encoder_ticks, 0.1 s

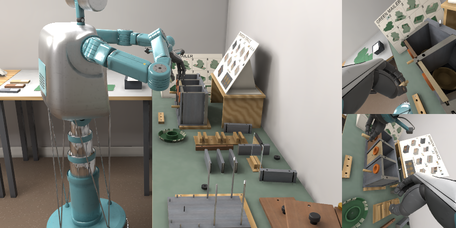R joints 66 54 -48 132 53 -103 38, 433 -252 302, 2 -28 -96, 96 27 -6, 33, tips 15 22 124, 24 70 126, 6 70 126. L joints 88 0 -88 65 68 -107 139, 524 25 210, -4 -24 -97, -22 -95 24, 9, tips 15 -33 125, 24 -57 125, 6 -57 125. Torso joints 380. Base. Camera -421 -1787 788, 44 82 -36, 88 -47 2
2800,2659,1504,3548,2654,878,2482,33,15,22,124,24,70,126,6,70,126,3053,2053,1050,2784,2824,834,3634,9,15,-33,125,24,-57,125,6,-57,125,380,0,0,2048

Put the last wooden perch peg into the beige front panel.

2924,2584,1350,3581,2659,820,2465,31,15,21,124,24,68,126,7,69,126,3054,2054,1051,2786,2824,833,3634,0,16,-44,121,23,-52,123,7,-53,123,380,0,0,2048
